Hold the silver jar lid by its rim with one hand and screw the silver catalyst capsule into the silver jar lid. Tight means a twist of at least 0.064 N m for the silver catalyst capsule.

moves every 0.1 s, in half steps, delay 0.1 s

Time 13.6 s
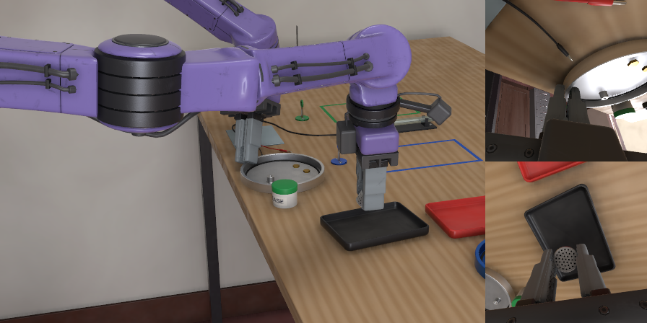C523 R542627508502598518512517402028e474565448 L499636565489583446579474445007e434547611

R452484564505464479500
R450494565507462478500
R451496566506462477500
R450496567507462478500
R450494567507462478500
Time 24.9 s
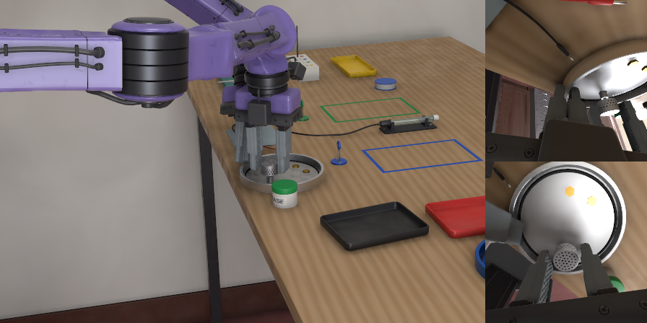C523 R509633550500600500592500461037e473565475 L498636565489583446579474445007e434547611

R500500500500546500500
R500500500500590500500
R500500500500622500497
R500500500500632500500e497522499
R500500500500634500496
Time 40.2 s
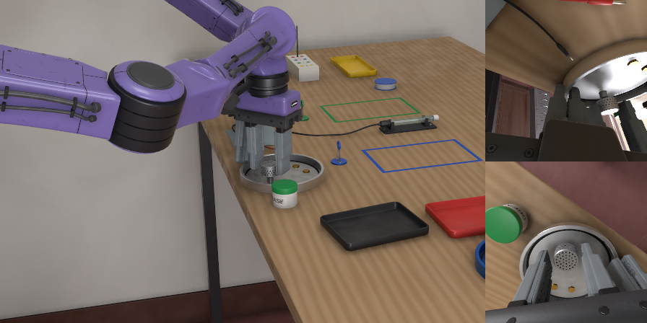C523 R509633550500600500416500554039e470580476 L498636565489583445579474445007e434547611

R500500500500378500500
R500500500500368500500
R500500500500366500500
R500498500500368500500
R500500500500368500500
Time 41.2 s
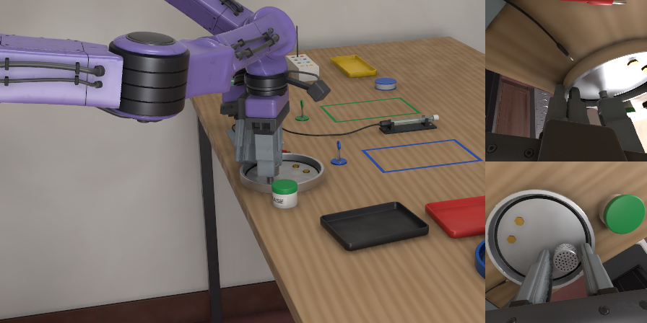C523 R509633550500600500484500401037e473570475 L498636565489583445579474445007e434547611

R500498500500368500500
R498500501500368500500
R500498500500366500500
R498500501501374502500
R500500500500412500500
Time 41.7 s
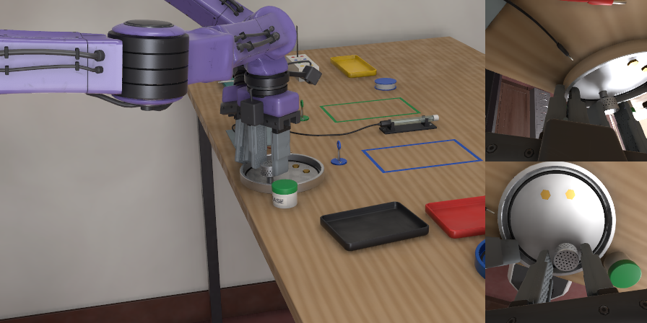C523 R508633550500600500577500436037e473566475 L498636565489583445579474445007e434547611

hold
R500500500502488499500
R500500500
hold
R500500500500508500491
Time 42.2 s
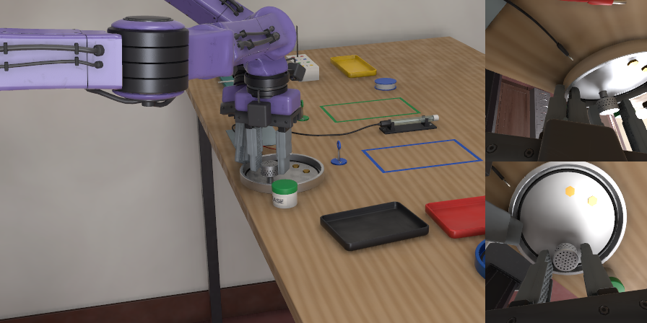C523 R509633550500600500592500461037e474565475 L498636565489583446579474445007e434547611

R498500501498546501500
R500500500498590501500
R500500500500622500497e498524501
R500500500500632500500
R500500500500634500496
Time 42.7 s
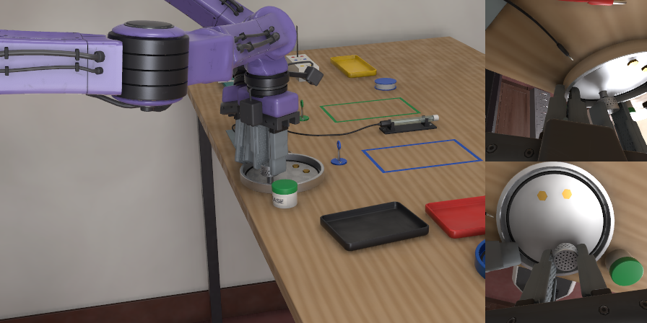C523 R508633550500600500566500425029e473567475 L498636565489583446579474445007e434547611

R500500500500634500508
R500500500500634500500
R500500500500634500500
R500500500500634500500
R500500500500634500500
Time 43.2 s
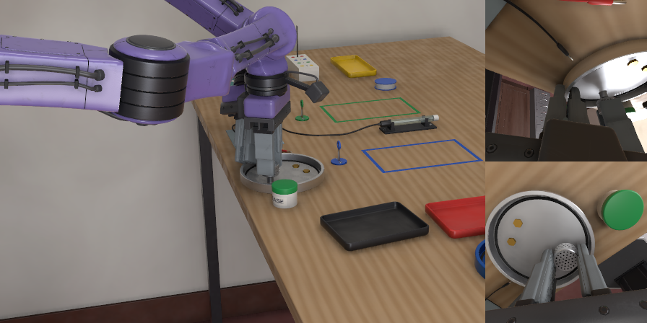C523 R508633550500600500459500409029e473571475 L498636565489583445579474445007e434547611

R500500500500634500500
R500500500498634501500
R500500500498632501500
R500500500500634500500
R500500500500634500500
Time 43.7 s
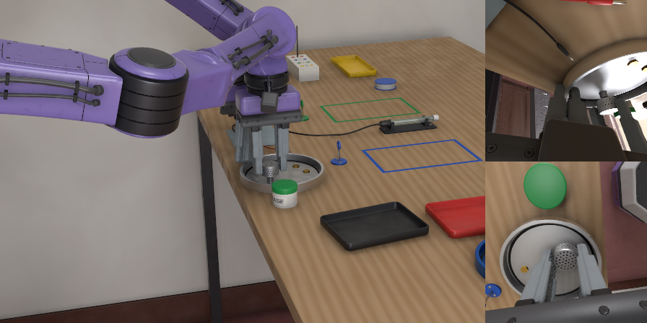C523 R508633550500600500401500490029e472575475 L498636565489583446579474445007e434547611

R499500498500626500500
R499500498500586500500
R500500500500542500500
hold
R500500500500502500500
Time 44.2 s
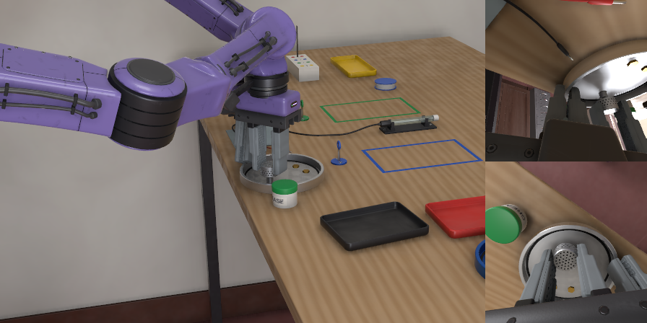C523 R508633550500600500417500556029e470579476 L498636565489583445579474445007e434547611

hold
hold
R500500500500454500510e500500500
R500500500500408500508
R500500500500374500500
R502500499500368500500
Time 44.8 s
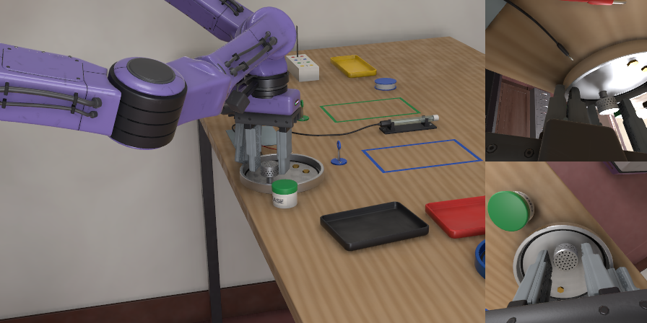C523 R508633550500600500406500535039e471579476 L498636565489583446579474445007e434547611

R500500500500366500500
R500500500500366500500
R500500500500366500500
R500500500500366500500
R500498500500366500500
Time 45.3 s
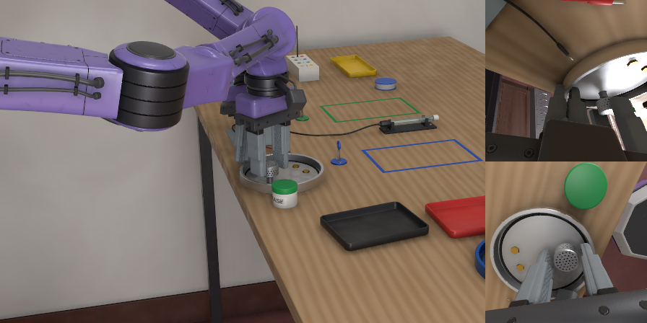C523 R508633550500600500429500429037e472573475 L498636565489583446579474445007e434547611

R500500500500366500500
R500498500501368502500
R500500500501368502500
R500498500500368500500
R500500500502366499500e503492501
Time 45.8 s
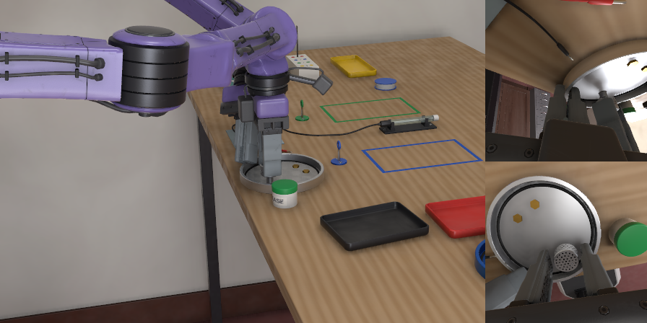C523 R508633550499600500525500403037e473568475 L498636565489583446579474445007e434547611

R500500500500366500500
R500500500501374502500
R500500500500412500500
hold
R500500500500488500500
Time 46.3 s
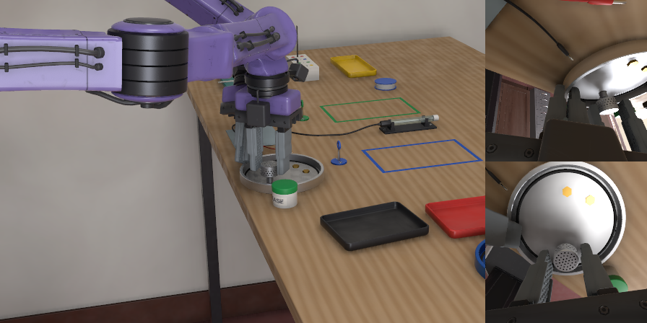C523 R508633550500600500591500459037e473566475 L498636565489583446579474445007e434547611

hold
hold
R500500500500546500491
R500500500500594500500
R500500500500626500500
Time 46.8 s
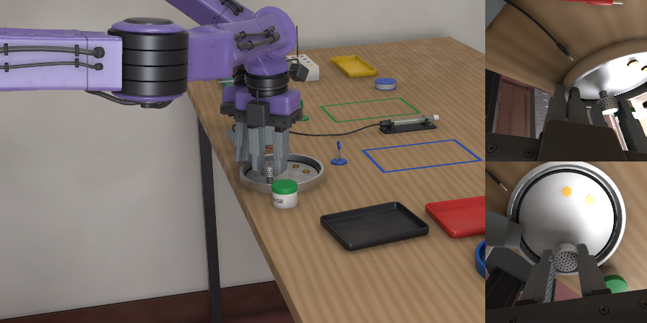C523 R508633550500600500585500448029e473566475 L498636565489583446579474445007e434547611

R500500500500632500497
R500500500500634500500
R500500500500634500496
R500500500500634500508
R500500500500634500500
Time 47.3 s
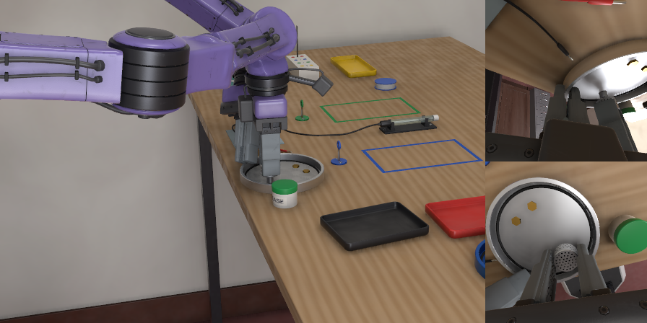C523 R508633550500600500499500400029e473569475 L498636565489583446579474445007e434547611

R500500500500634500500e496526500
R500500500498634501500
R500500500498634501500
R500500500500634500500
R500500500500634500500
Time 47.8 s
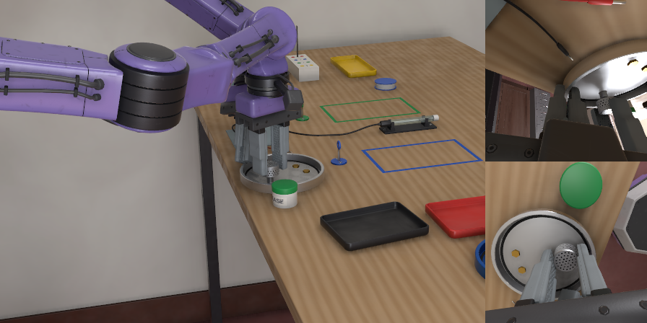C523 R509633550500600500413500451029e472574475 L498636565489583446579474445007e434547611

R500500500500632500500
R500500500500632500500
R500500500500626500500
R500500500500588500500
R500500500500544500500
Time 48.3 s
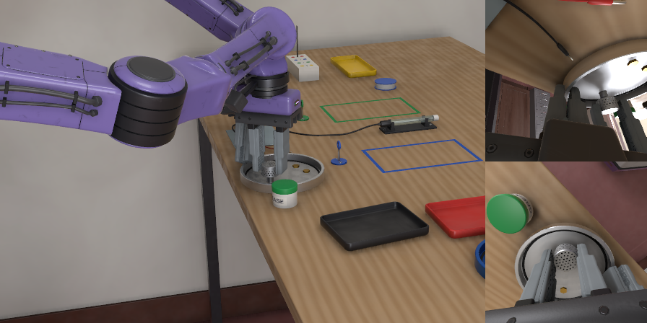C523 R509633550500600500408500540029e471578475 L498636565489583446579474445007e434547611

hold
hold
hold
R500500500500452500510
R500500500500406500508
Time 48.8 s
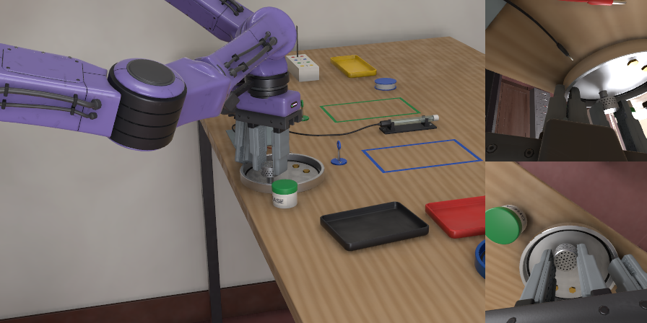C523 R509633550500600500417500556029e470579476 L498636565489583445579474445007e434547611

R500500500500374500500
R500500500500368500500
R500500500500368500500
R500500500500366500500e504488498
R500498500500366500500
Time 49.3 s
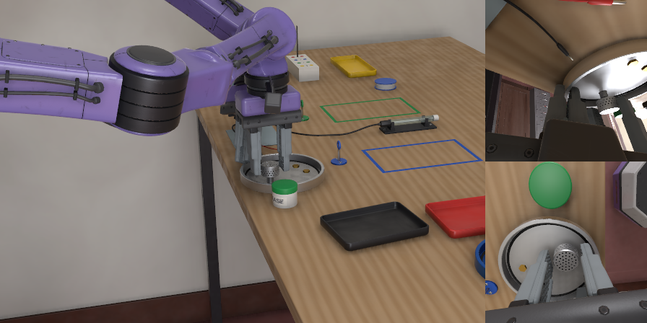C523 R509633550500600500407500464037e472575475 L498636565489583445579474445007e434547611

R500500500500366500500
R500500500500366500500
R500500500501368502500
R500500500501368502500
R500498500500366500500
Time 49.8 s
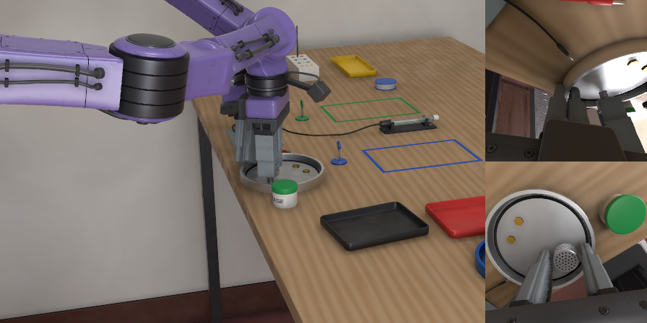C523 R509633550500600500484500401037e473571475 L498636565489583445579474445007e434547611

R500500500502366499500
R500498500502366499500
R500500500500366500500
R500498500500374500500
R498500501500414500500
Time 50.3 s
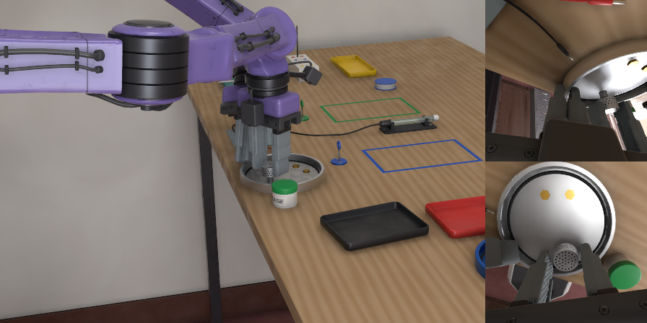C523 R509633550500600500570500429037e473566475 L498636565489583446579474445007e434547611

R500500500500458500500
hold
R500500500
hold
R500500500500508500491
R500500500500546500500
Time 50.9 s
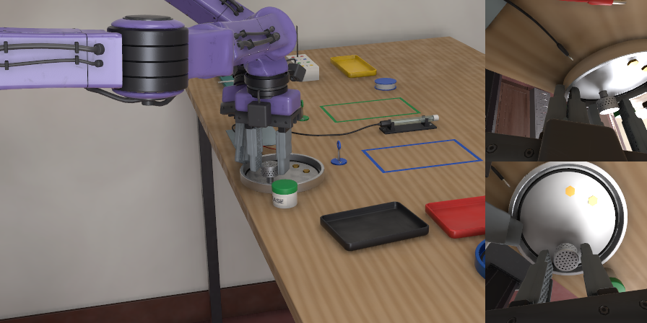C523 R508633550500600500592500461037e473565475 L498636565489583445579474445007e434547611

R500500500500590500500
R500500500500622500497e498520496
R500500500500632500500
R500500500500634500496
R500500500500634500508
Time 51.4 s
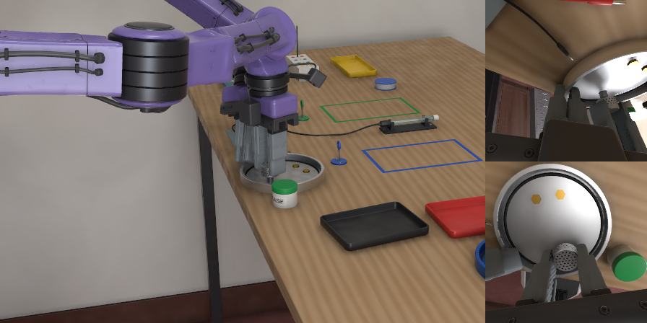C523 R508633550500600500549500413029e473568475 L498636565489583446579474445007e434547611

R500500500500634500500
R500500500500634500500
R500500500500634500500
R500500500498632501500
R500500500498632501500e493524504
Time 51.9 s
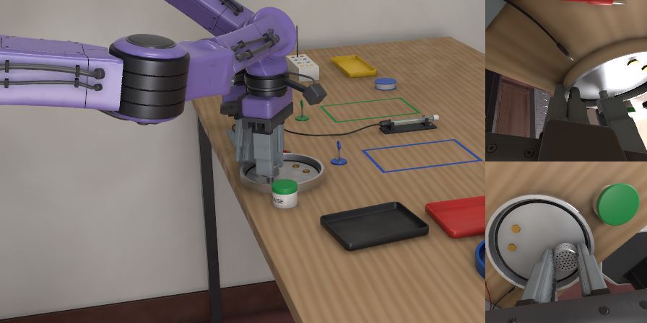C523 R509633550500600500449500414029e473571475 L498636565489583445579474445007e434547611

R500500500500634500500
R499500498500634500500
R499500498500634500500
R500500500500634500500
R500500500500626500500
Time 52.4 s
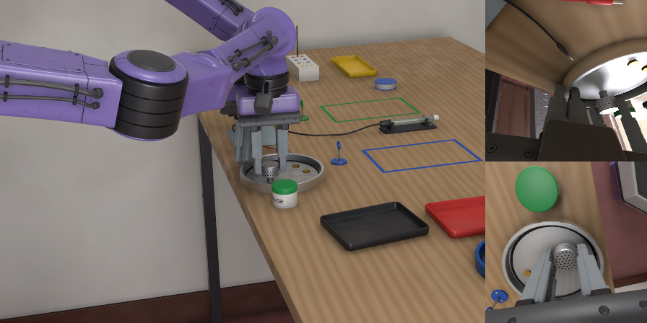C523 R508633550500600500400500500029e471577475 L498636565489583445579474445007e434547611

R500500500500586500500
R500500500500542500500
R500500500500512500500
hold
hold
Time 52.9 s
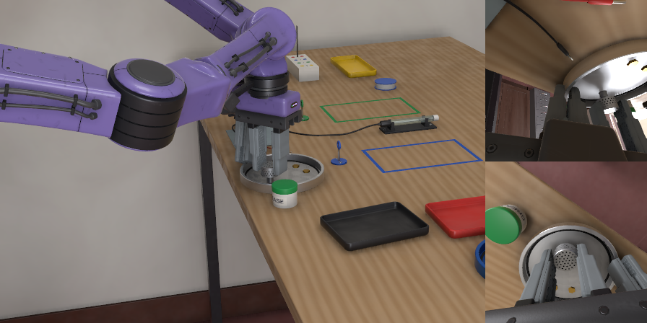C523 R509633550500600500417500556029e470579476 L498636565489583445579474445007e434547611

R500500500500454500510
R500500500500406500508
R500500500500374500500
R500500500500368500500
R500500500500368500500
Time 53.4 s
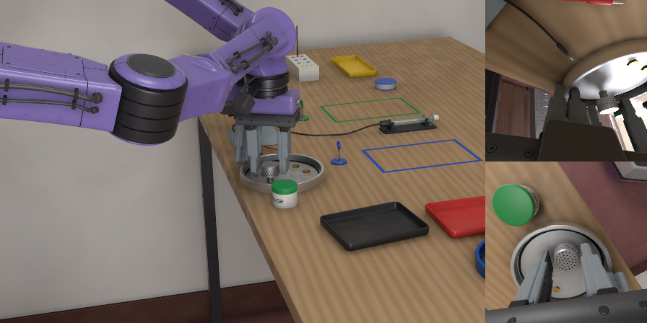C523 R509634550500600500403500525037e471577475 L498636565489583445579474445007e434547611

R500500500500366500500
R500500500500366500500
R500498500500366500500e503484496
R500500500500366500500
R500500500500366500500
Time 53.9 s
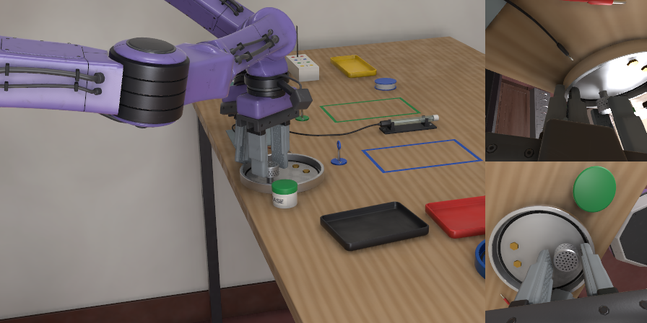C523 R508634550500600500437500422037e472572475 L498636565489583445579474445007e434547611

R500500500500366500500
R500498500500368500500
R500498500501368502500
R500500500501366502500
R500500500500366500500
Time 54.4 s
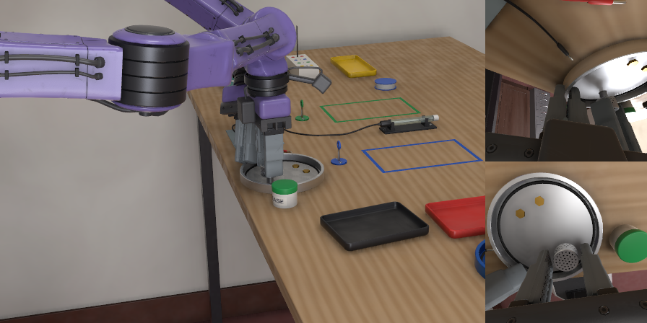C523 R508633550500600500535500406037e473568475 L498636565489583445579474445007e434547611

R500500500502374499500
R500500500500414500500
R500500500500456500500
hold
hold
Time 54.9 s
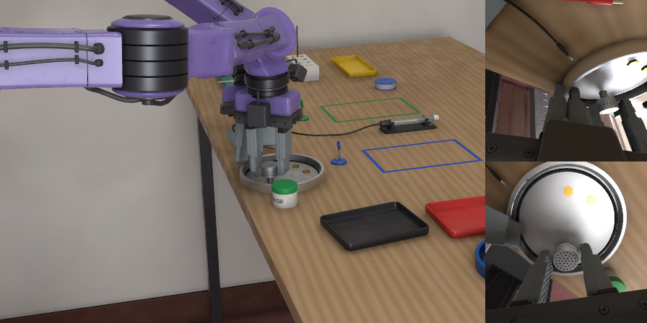C523 R508634550500600500592500460037e473565475 L498636565489583446579474445007e434547611

hold
R500500500500548500491
R500500500500594500500e498518496
R500500500500626500500
R500500500500632500497
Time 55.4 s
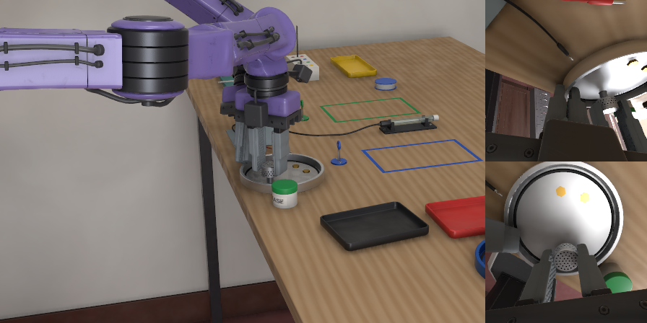C523 R508633550500600500580500440030e473566475 L498636565489583445579474445007e434547611

R500500500500634500500
R500500500500634500496
R500500500500634500508
R500500500500634500500
R500500500500634500500
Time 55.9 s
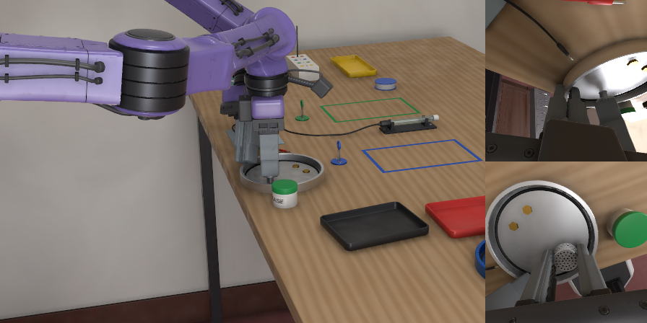C523 R508633550500600500499500400029e473570475 L498636565489583445579474445007e434547611

R500500500500634500500
R500500500500634500500e494526501
R500500500500634500500
R500500500500634500500
R500500500500634500500
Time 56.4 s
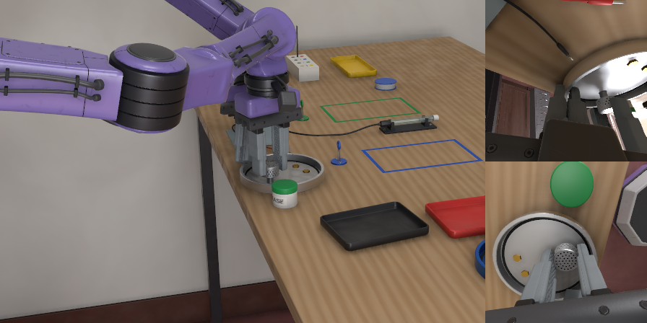C523 R508634550500600500408500460029e472575475 L498636565489583445579474445007e434547611

R500500500500632500500
R500500500500626500500
R500500500500586500500
R500500500501544502500
hold
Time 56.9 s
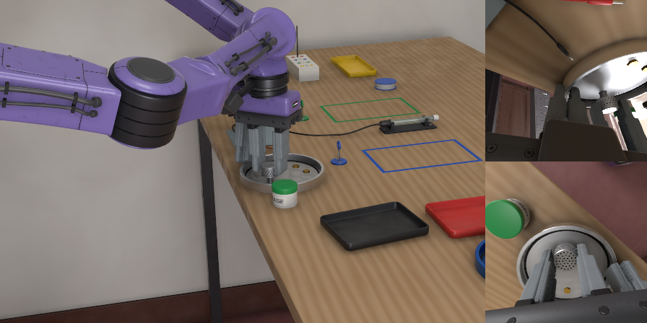C523 R509634550500600500415500552029e470579476 L498636565489583446579474445007e434547611

R500500500500502500500
hold
R500500500500492500510
R500500500500454500508
R500500500500410500500
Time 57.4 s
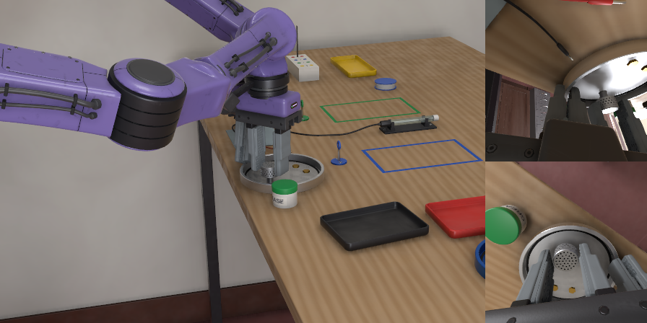C523 R509634550500600500417500556039e470579476 L498636565489583445579474445007e434547611

R500500500500378500500
R500500500500368500500
R500498500500366500500
R500500500500366500500
R500500500500366500500
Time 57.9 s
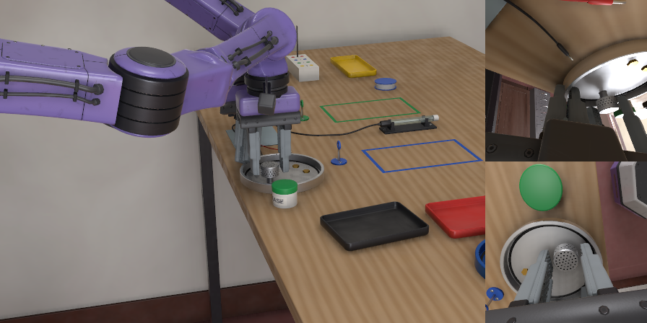C523 R508634550500600500403500474037e472575475 L498636565489583445579474445007e434547611

R500500500500366500500
R500500500500366500500e503484496
R500500500500366500500
R500500500501368502500
R500498500501368502500
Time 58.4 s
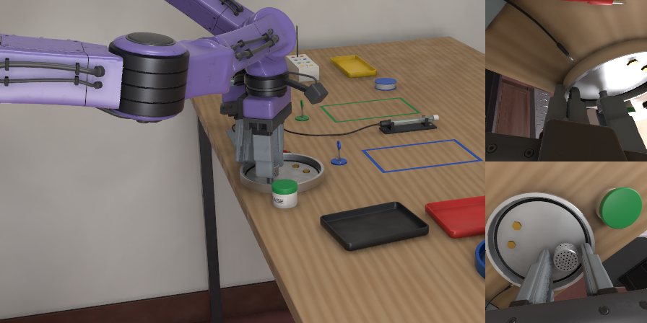C523 R508634550500600500474500403037e473570475 L498636565489583445579474445007e434547611

R500498500500366500500
R500500500502366499500
R500500500502366499500
R500500500501374502500
R500498500500412500500
